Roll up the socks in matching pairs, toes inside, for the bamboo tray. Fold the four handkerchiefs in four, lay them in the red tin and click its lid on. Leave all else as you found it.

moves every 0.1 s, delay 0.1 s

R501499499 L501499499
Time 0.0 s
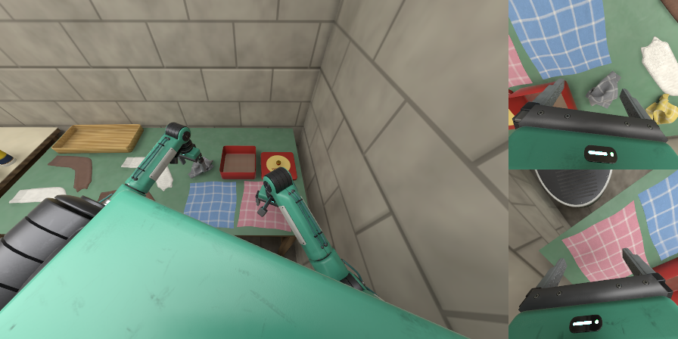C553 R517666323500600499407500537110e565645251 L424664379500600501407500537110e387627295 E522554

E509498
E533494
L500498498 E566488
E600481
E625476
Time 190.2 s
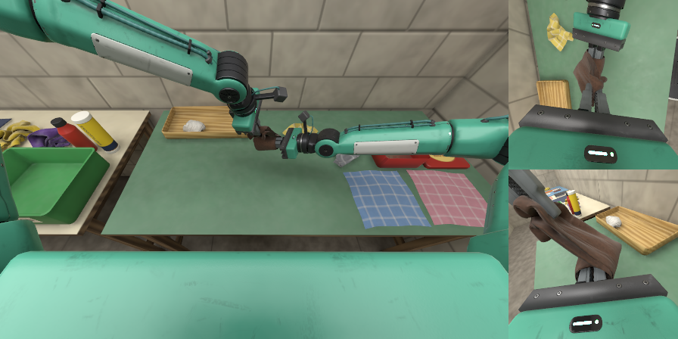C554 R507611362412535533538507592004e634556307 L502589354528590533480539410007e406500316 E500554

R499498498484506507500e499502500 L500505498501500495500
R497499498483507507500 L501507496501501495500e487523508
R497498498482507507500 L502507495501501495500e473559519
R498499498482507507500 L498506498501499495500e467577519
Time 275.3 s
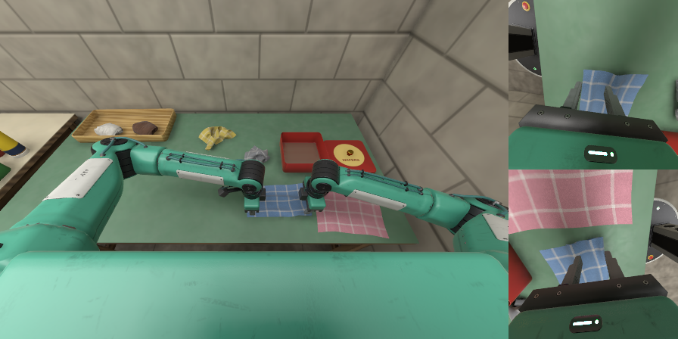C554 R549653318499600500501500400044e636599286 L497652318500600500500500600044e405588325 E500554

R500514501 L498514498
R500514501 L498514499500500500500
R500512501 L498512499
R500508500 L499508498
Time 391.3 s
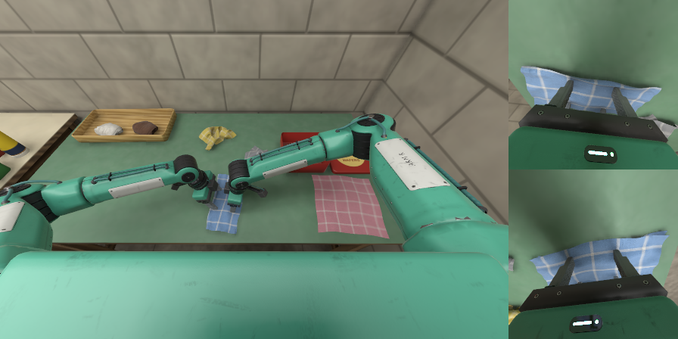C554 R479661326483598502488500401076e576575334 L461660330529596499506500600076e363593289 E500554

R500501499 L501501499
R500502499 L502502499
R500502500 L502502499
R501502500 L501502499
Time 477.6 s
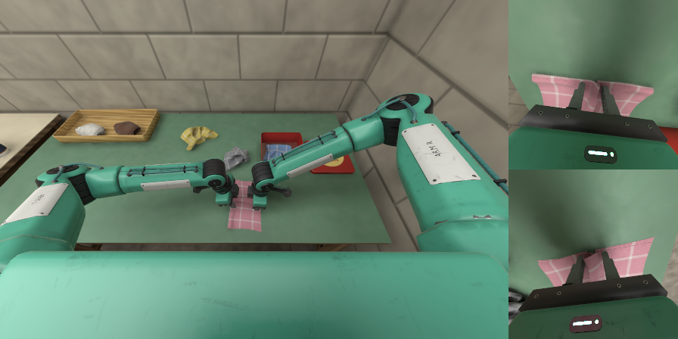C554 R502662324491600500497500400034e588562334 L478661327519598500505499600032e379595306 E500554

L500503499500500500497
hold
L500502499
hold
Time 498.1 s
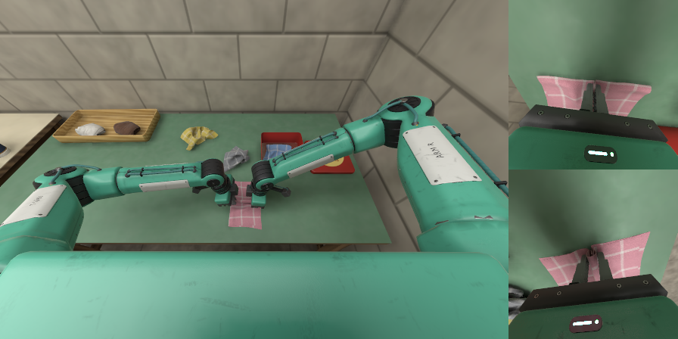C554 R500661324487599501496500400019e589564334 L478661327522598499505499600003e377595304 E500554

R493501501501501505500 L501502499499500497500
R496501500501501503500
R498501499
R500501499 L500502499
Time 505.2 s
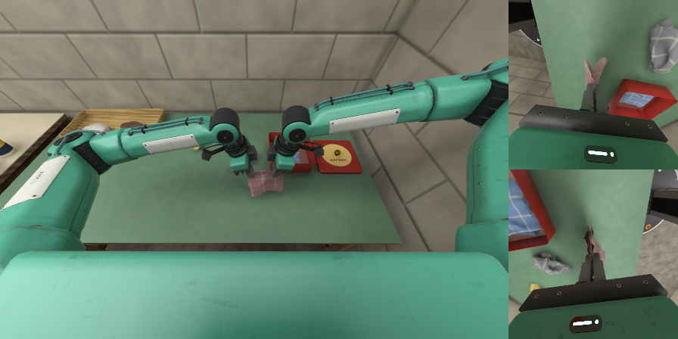C554 R517621334484599496501496400003e613538323 L498620335530595496499504600003e391580320 E500554

R530500512492500500500 L530500513492500500500
R531500512491500499500 L530500513492500500500
R530500513491500499500e515505490 L530500513492500500500
R529501513492500499500e511503492 L529500513492499500500
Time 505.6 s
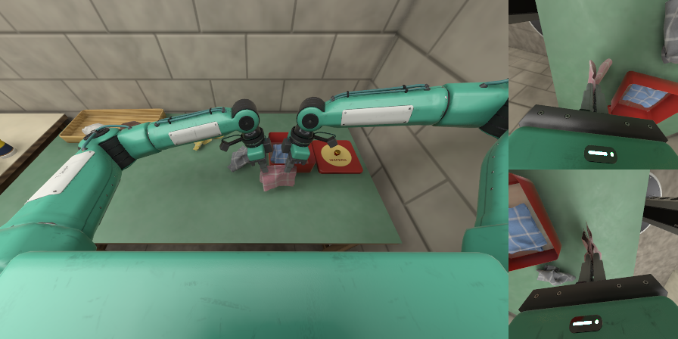C554 R529622339484597484501484401003e621541317 L510621340530594485500516599003e403582326 E500554

R529501512492500500500e509505493 L528501512492500500500
R529502511491500500500e508507494 L528502512491500500500
R529504511490500499500 L528504512491500500500
R526505512491500499500 L526505512491500500500
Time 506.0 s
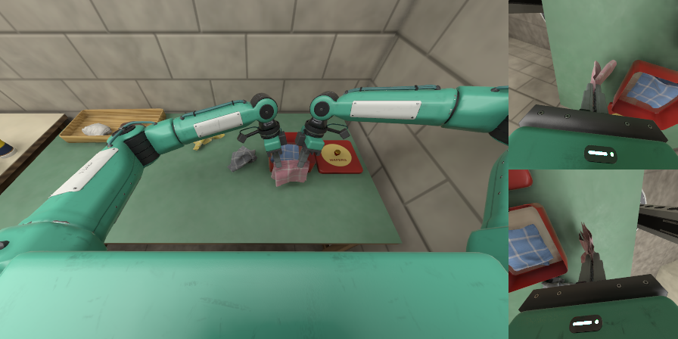C554 R542623345484595472501471404003e626543314 L523621346530591473499529596003e418582330 E500554

R520506513493500499500 L520506513493500500500
R513506514496500500500 L513507515496500500500
R506508516 L505509516498499500500
R501509518500500499500 L500510518
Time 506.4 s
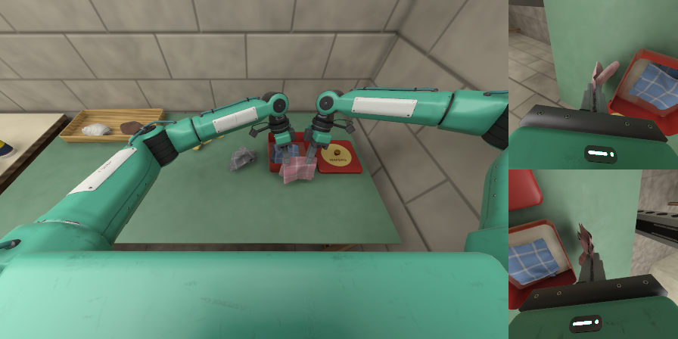C554 R549626351484592463501463407003e627546313 L530624352530589465500537593003e430584331 E500554

R499511520500500499500e483506514 L499511520
R500512522 L499512521e513498501
R500512521 L499512521
R500511519 L499511520501500500500
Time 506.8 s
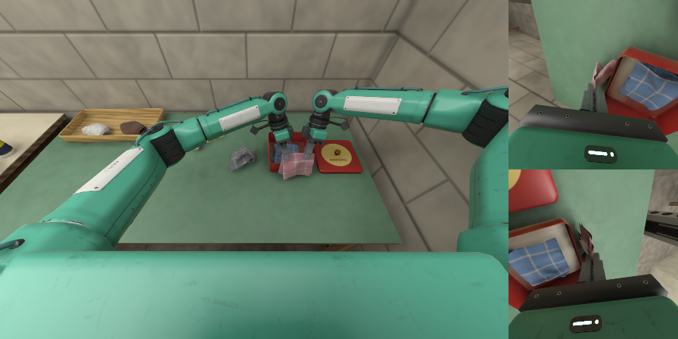C554 R550630359485591462501462407003e622549318 L531629360530588464499538592003e435584331 E500554

R499510518502500500500 L498511518502500500500
R498509517503500500500 L498510517503500500500
R498508517505500499500 L497509516505500500500
R498508517506500499500 L497508516506500500500
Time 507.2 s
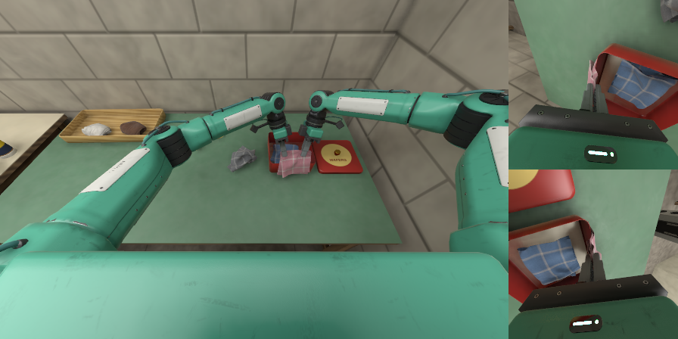C554 R549636368485592465501464407003e617552321 L531634369530589466499536593003e439584331 E500554

R498508516506500500500 L497508517506500500500
R498509516506500500500 L498509516506500500500
R499510517506500500500e490505506 L498510516506500500500
R498510517505500500500e489505506 L498510516506500500500
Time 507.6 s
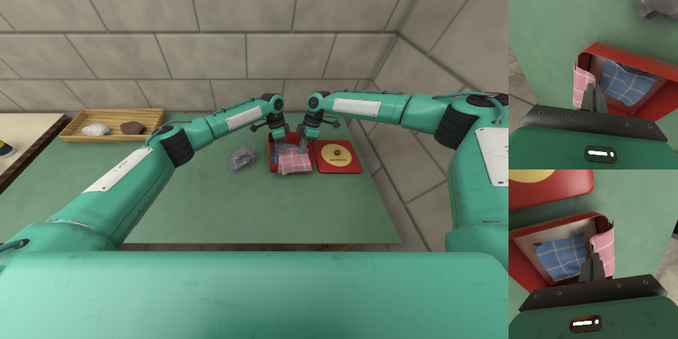C554 R549640375485595473501473404003e614555322 L530639376530592474499527596003e441584331 E500554

R498510516505500500500e489505506 L497511516505500500500
R498511516506500500500e490508505 L497511516505500500500
R498511516506500499500 L498511516505500500500
R499512514505500499500 L498512514505500500500
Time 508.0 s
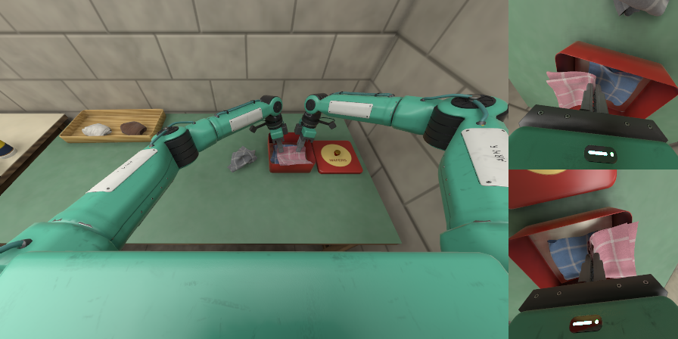C554 R548646383484597480501480402003e611557324 L529644384530594481499520598003e444585331 E500554

R499512513504500500500 L498513513504500500500
R498511513504500500500 L498512513504499500500
R498511512504500500500 L498511512504500500500
R499511511503500500500 L497511510504500500500
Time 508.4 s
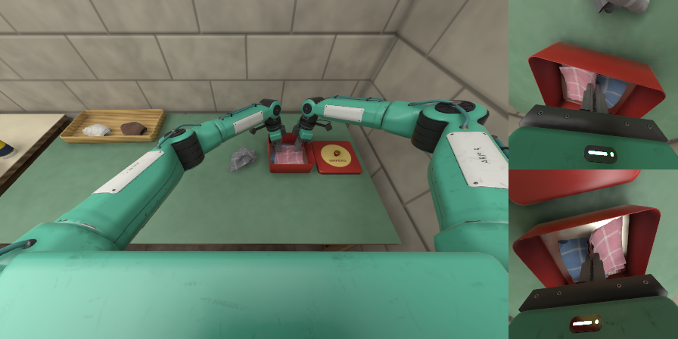C554 R548652389485598485501485401003e607561326 L529650390530595486499515599003e449585330 E500554

R499511509503500500500 L498510508503500500500
R499510507503500500500 L498510507503500500500
R499507504503500500500 L499508504503500500500
R499505502503500500500 L499505502
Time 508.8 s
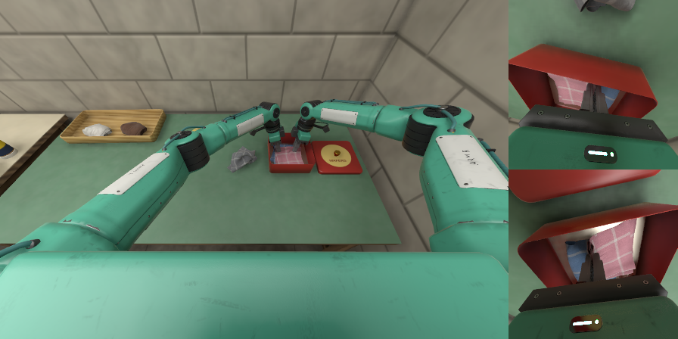C554 R547657393484598489501489401003e604565327 L528655394530595490499510599003e452586329 E500554

R500502501 L499502500
L498499499501500500500
hold
hold
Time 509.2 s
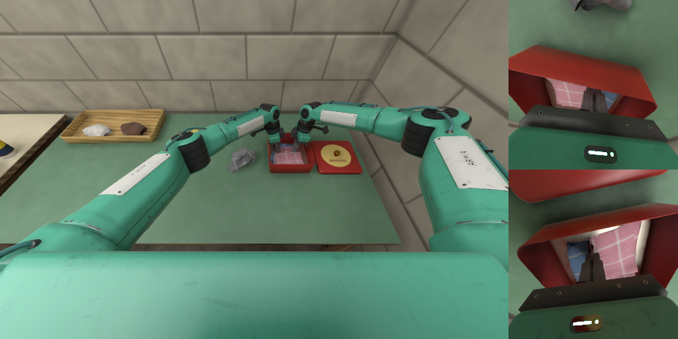C554 R547658394484598491501491400003e604566327 L528656395529595492499509600003e453587329 E500554

R499498500500500500510 L499499499500500500510
R499498501500500500515 L499499500500500500514
R499499502 L499498501
R499499503500500499508 L498498503500499500509
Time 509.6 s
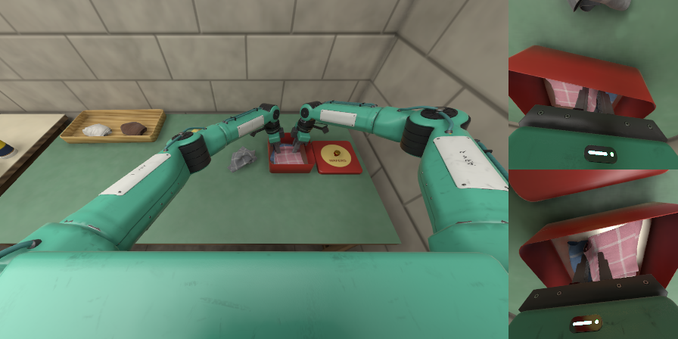C554 R547658394484598491501491400018e604566327 L528657395529595492499509600017e453587329 E500554

R499498503 L499498503
R499498504500500500509 L499499503500500500509
R499498504 L498499503
R499499504500501500509 L498498503500500500509
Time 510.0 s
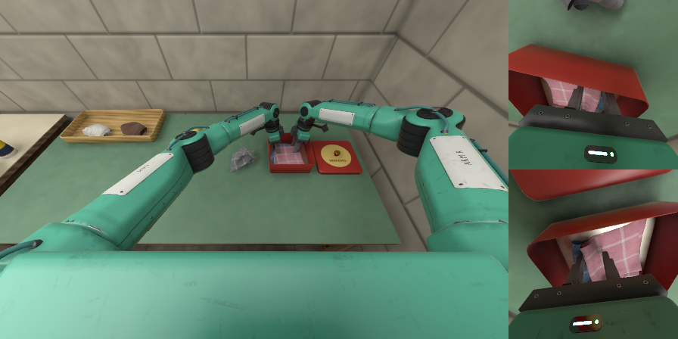C554 R547658396484598491501491400035e602566328 L528657397529595492499509600035e456586328 E500554

R499498504 L499498503
R499498504 L499498503
R499496504 L498496503501500500500
R499494504501500500500 L499493503
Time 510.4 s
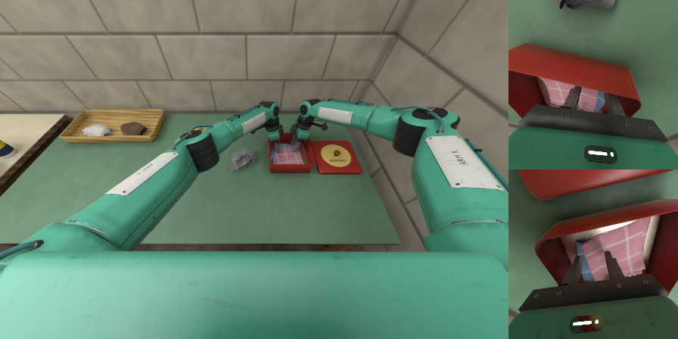C554 R547658398484598491500491400044e600567328 L528657399529595492499509600044e460585328 E500554

R499490504502500500500 L499490503502500500500
R499488503502500499500 L499488502502500500500
R499486503502500499500 L497486502502500500500
R499484502502500500500 L498484501502500500500
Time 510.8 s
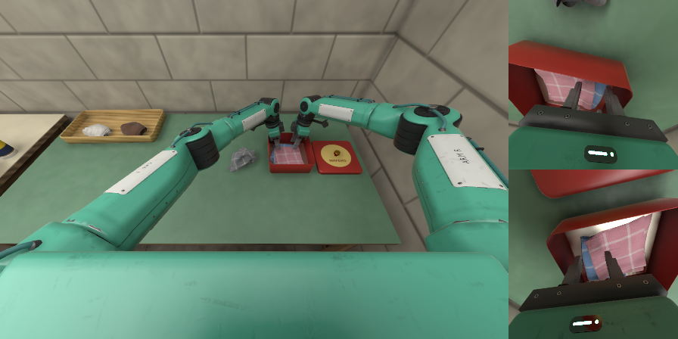C554 R547654400485599493500493400044e600566328 L528653401529595494499507600044e460583329 E500554

R500481499502500500500 L495481498502500500500
R501478497502500500500e506488499 L491478495502500500500
R502474496502500500500e508485498 L484473492503500500500
R501471495502500500500e508484496 L479471490e461493506
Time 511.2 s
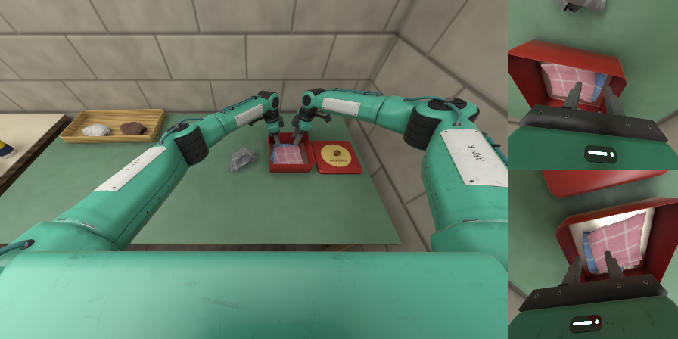C554 R548646401485599496500496400044e603560328 L526644401529596497499504600044e452581331 E500554

R502470495502500500500e509484496 L476471489502500499500e461490505
R502472495502500500500 L478472489
R503478495502500500500 L481477490501500500500
R501483496 L487484493
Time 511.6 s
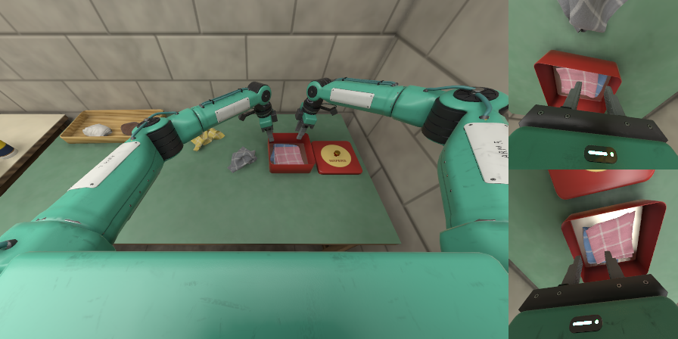C554 R549635399485599499500499400044e609554326 L517633397529596500499500600044e435578333 E500554

R501491498 L492491496
R500496499 L497496498500500500500
hold
hold
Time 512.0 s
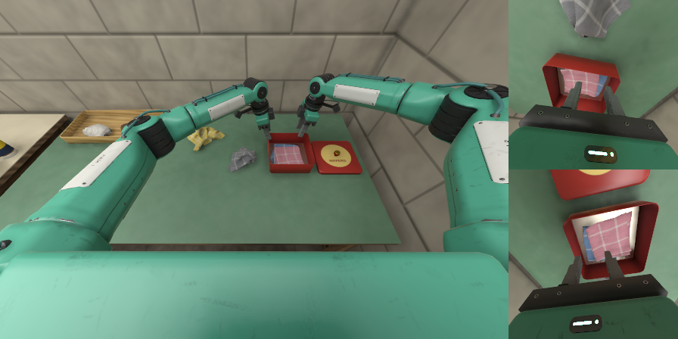C554 R550632399484599500500500400044e611552325 L514630396529596500498500600044e429577333 E500554

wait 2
R498498499
L498499499
R498498498
hold
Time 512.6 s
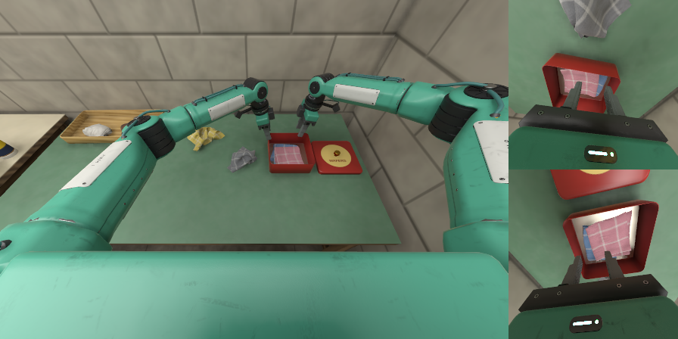C554 R549631399484599500500500400044e610552325 L514630396529596500498500600044e429577333 E500554

hold
R494499500500503500500 L493498497
R488499500500507500500 L486498496
R482499500500511500500 L479498495500500501500
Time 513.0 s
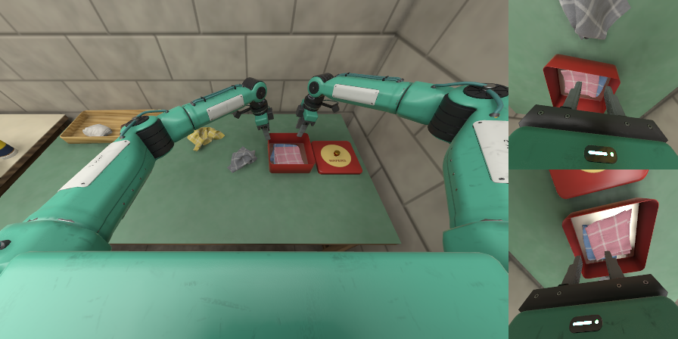C554 R547631399484599500497500400044e610551325 L512630395529596500498500600044e428577333 E500554

R479499500500513499500 L475498494500500502500
R476500500500515499500 L473497493
R475500500500517500500 L470498493500500502500
R473499500500518500500 L468498493500500502500
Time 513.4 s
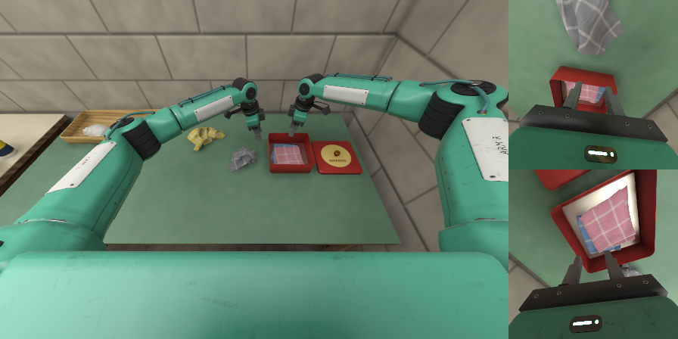C554 R539632399486599503477500403044e606551327 L503629393527596501498500600044e419578331 E500554

R472499500500518500500e478494510 L467498492500501502500e474496495
R471500500501518500500 L467497492500501502500
R472500500500518500500 L467497492500500503500
R473500499500518500500 L469498492500500503500
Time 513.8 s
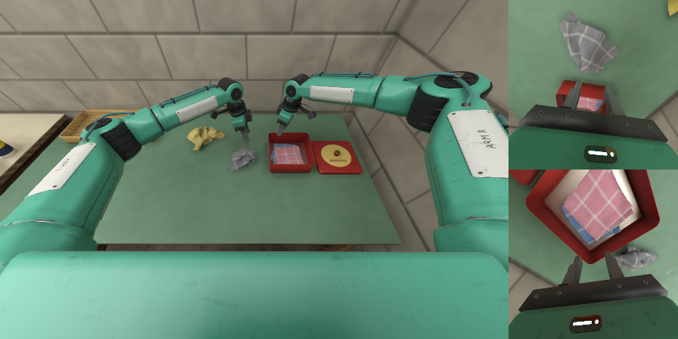C554 R528632400487599507452500412044e598549330 L489629390524597501499500600044e408576329 E500554

R475500499500517500500 L471499492
R476502500501517500500 L472500492500501502500
R476504500501517500500e475500507 L472500491500501502500
R475506499501517501500 L472501490500501503500
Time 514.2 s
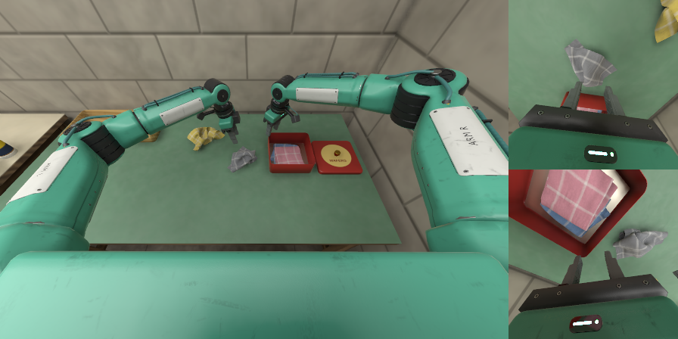C554 R517633400490599510432500427044e590549333 L477629387521598501500499600044e397576325 E500554

R474507499502517501500 L472502490500502503500
R473511499502518501500 L471503489500502503500
R473513500502519501500 L471504489500502502500
R474515500501519501500 L470504489500502502500e481497489
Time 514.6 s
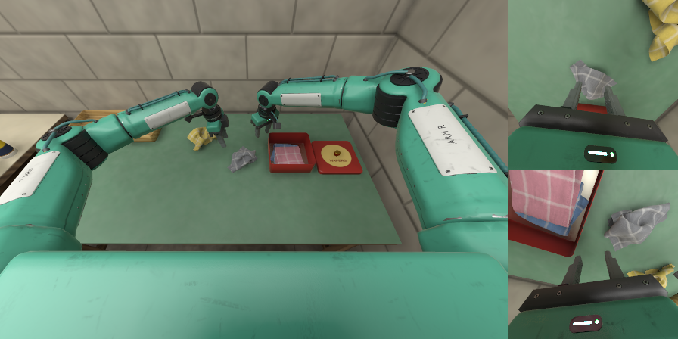C554 R506637400492599515415501447044e580549336 L465630383517599500502499600044e388576320 E500554

R474515499501518501497 L471504489500502503500
R475515499502517501500 L473504489500502503500
R477515499502517501500e470510501 L475505489500502503500
R479515499501516501500 L477504491
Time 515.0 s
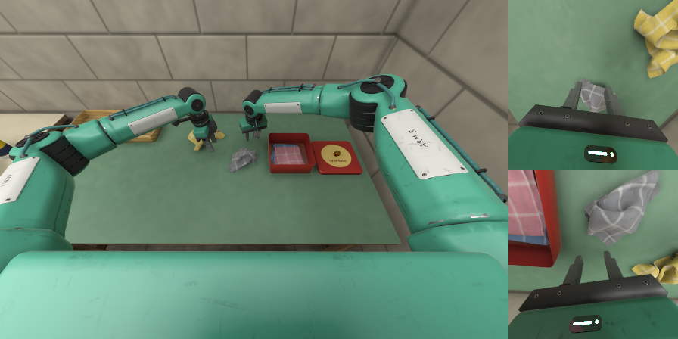C554 R495644400495598518404501471041e568554337 L453633378513599500505499600044e380575314 E500554

R480514499501514501500 L478503491500501502500
R483512498501512501500 L481503492500501502500
R486510499501511500500 L484503492500501502500
R489508499501508500500 L488502493500501502500
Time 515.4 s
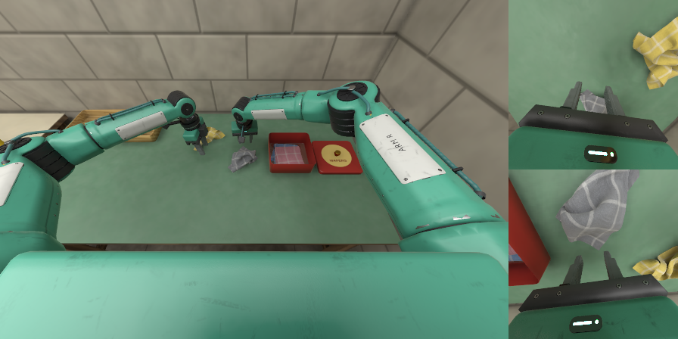C554 R487650400498598520400500491041e558557337 L444634375511599500507499600044e374574309 E500554

R492505499501506501500 L491501495
R496502499
hold
R501499498500500500500 L501498499
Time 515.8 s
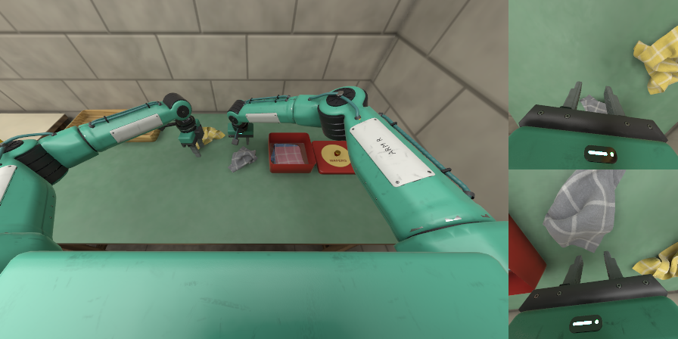C554 R483652400499598521400500498041e553560336 L440635374509600500507499600044e371574307 E500554

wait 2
L501499499
R502499499 L502499499
R503499499 L503499500
hold
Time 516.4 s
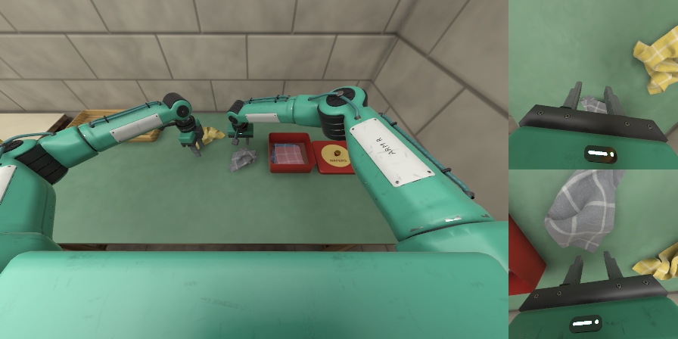C554 R484652400500598521400500498041e553560336 L440635374509600500507499600044e371574307 E500554

hold
hold
R501504499500502500500
R502511499499503500500
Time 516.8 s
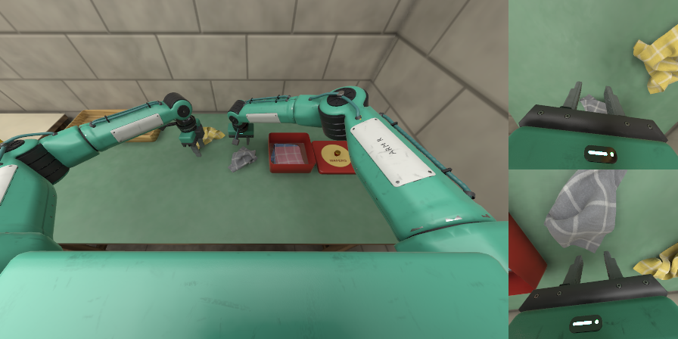C554 R484652400500598521400500499041e553560336 L441635374509600500507499600044e371574307 E500554

R503516498498503500500
R503517498499504500500e490513497
R502516498499504500500
R502512499499503500500
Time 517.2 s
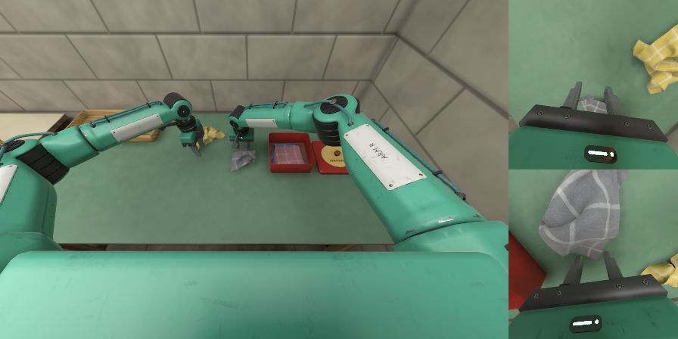C554 R485660400501598519400500504041e551565335 L441635374509600500507499600044e371575307 E500554

R502506499
hold
hold
R501499498
R501500499
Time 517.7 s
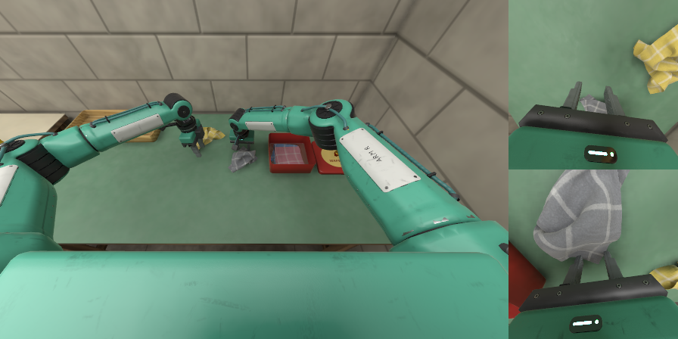C554 R485662400501598518400500506041e549567335 L441635374509600500507499600044e371575307 E500554

R501501499 L501499499
R501502499
R501502499
R501502500
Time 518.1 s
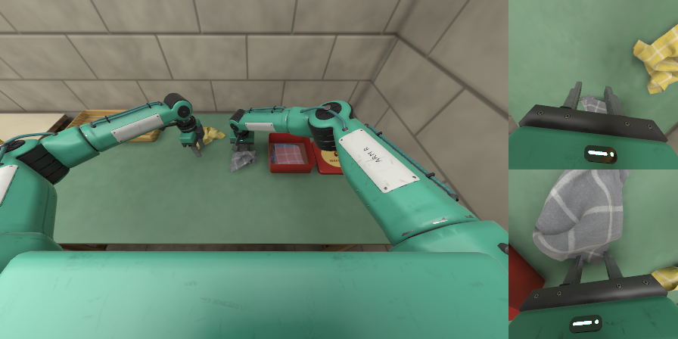C554 R485663400501598518400500506041e549568335 L441635374509600500507499600044e371575307 E500554

hold
R501502499
R501502499500500500496
hold
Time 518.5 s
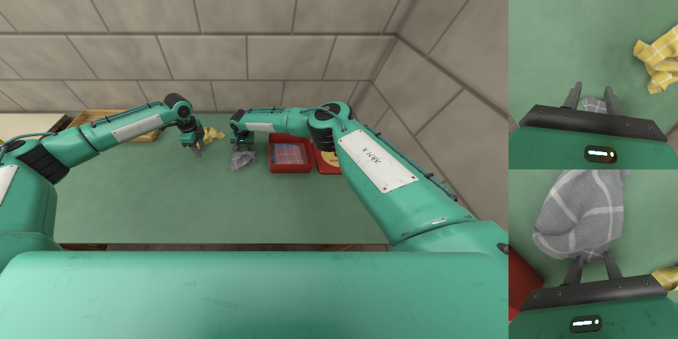C554 R485663400501598518400500506041e548569335 L441635374509600500507499600044e371575308 E500554

hold
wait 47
R502503498500500500495
hold
R501502498500501500497
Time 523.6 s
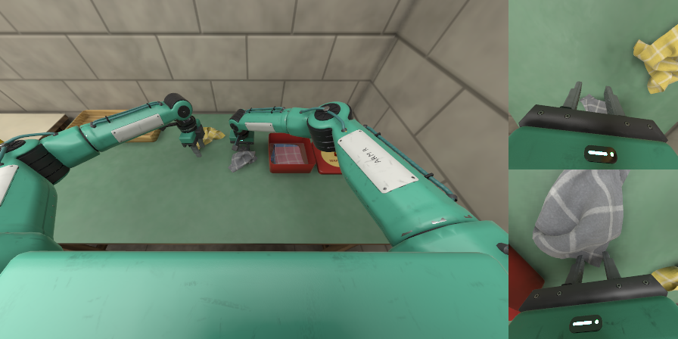C554 R485663400501598518400500506033e548569335 L441635374509600500507499600044e371575308 E500554

hold
R501502499500500500497
hold
R502502498500500500495
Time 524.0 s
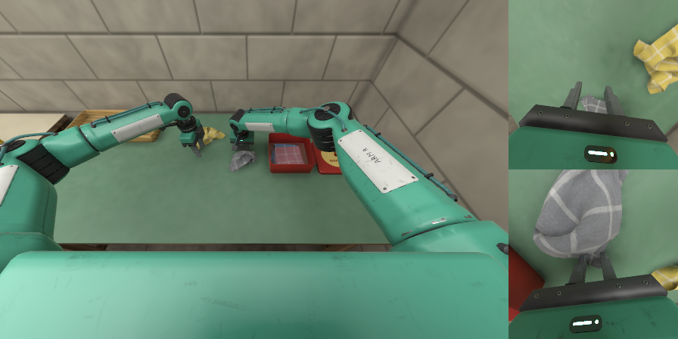C554 R485663400501598518400500507027e548569335 L441635374509600500507499600044e371575308 E500554

hold
R501502498500500500495
R501503498
R501502498500500500495
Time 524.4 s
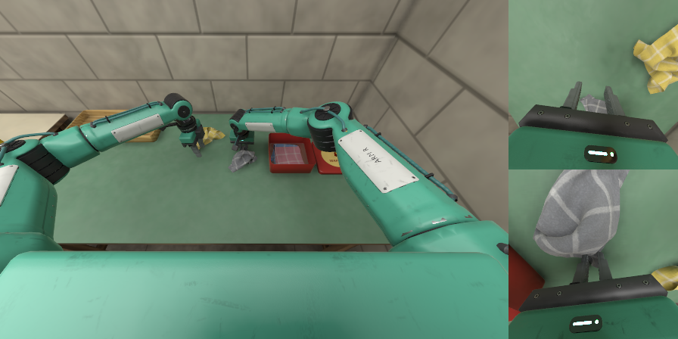C554 R485663400501598518400500507018e548569335 L441635374509600500507499600044e371575308 E500554

hold
R501503498500500500497
hold
R501502498500500500495
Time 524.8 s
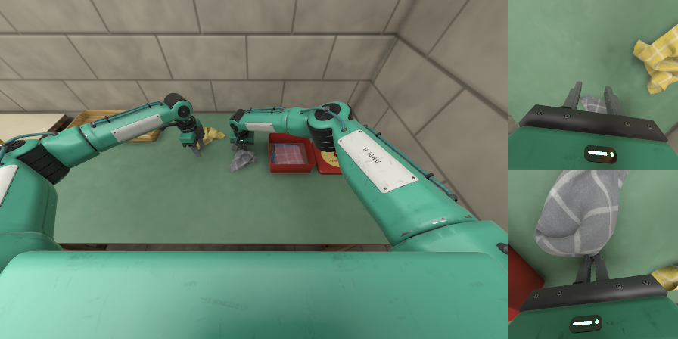C554 R485663400501598518400500507010e548569335 L441635374509600500507499600044e371575308 E500554

R501502498500500500495
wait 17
R501503498
hold
R501502498
hold
hold
hold
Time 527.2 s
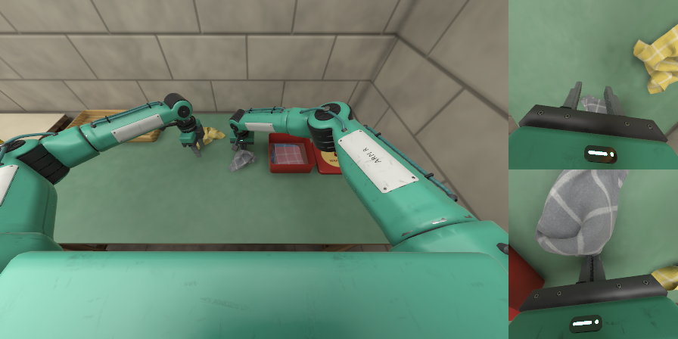C554 R485663400501598518400500507003e548569335 L441635374509600500507499600044e371575308 E500554

hold
hold
hold
hold
hold
hold
R501503498
hold
R501502498
hold
hold
hold
hold
hold
hold
hold
R501503498
hold
R501502498
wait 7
R501503498
hold
R501502498
hold
hold
hold
hold
R501496498
R501492496
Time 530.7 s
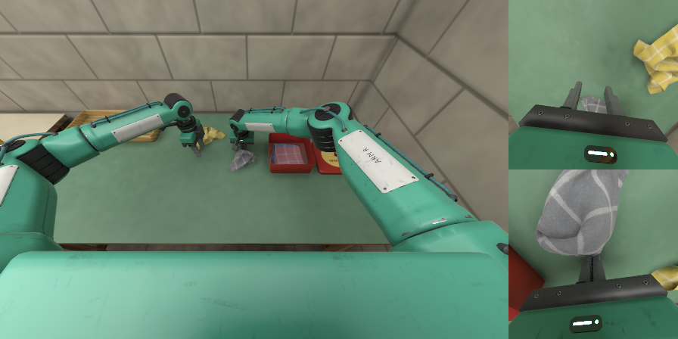C554 R485663400501598518400500507003e548569335 L441635374509600500507499600044e371575308 E500554

R501486495
R501482494
R501479494500499500500
R500477493499499500500
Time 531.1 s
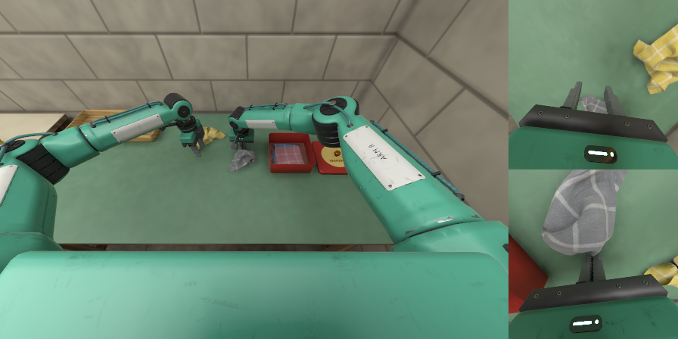C554 R485659399501598518400500507003e551565336 L441635374509600500507499600044e371575307 E500554

R499475491
R499473489499502501500e506481502
R498468487499503501500e505477502
R497464485499503500500
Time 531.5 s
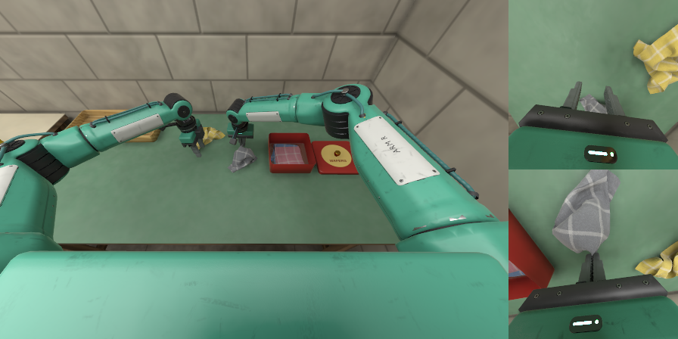C554 R484649396501599517400500507003e555557337 L441635374509600500507499600044e371575307 E500554

R495462483498504500500
R495461482497504501500
R495462480497505501500e504478499
R496465479497505500500e502477498
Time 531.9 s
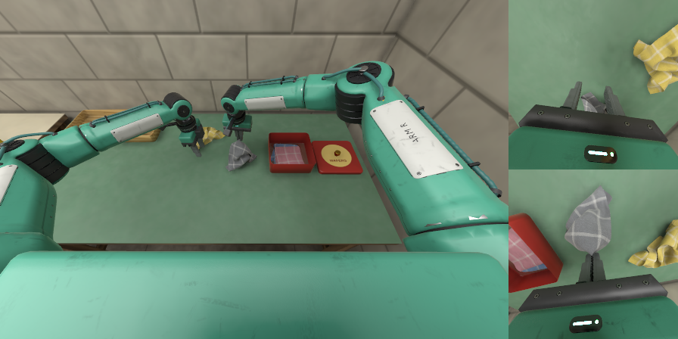C554 R482633389501599514401500512003e558546337 L441635374509600500507499600044e371574308 E500554

R496469479498505500500
R496473478498506501500
R498480479497506501500
R500487479497505500500
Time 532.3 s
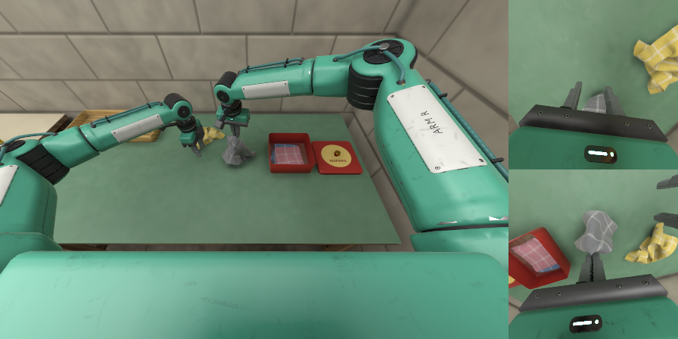C554 R480620381502599511402500520003e560537336 L441635374509600500507499600044e371575308 E500554

R502494478497505500500
R504499477497506501500e507496499
R509502477497506502500
R513503477497506501500
